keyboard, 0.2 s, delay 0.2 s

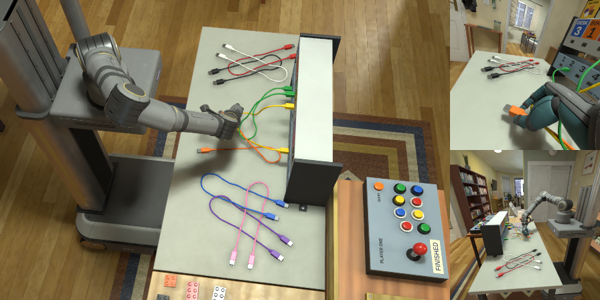R 10 1219 867, -34 87 36, 73 0 69, 4, tips 13 27 105, 13 50 106, 6 37 53. Base. Camera 1262, 0 86 52, 100 0 0

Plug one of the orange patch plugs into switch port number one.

> r5 w15 e10 x4
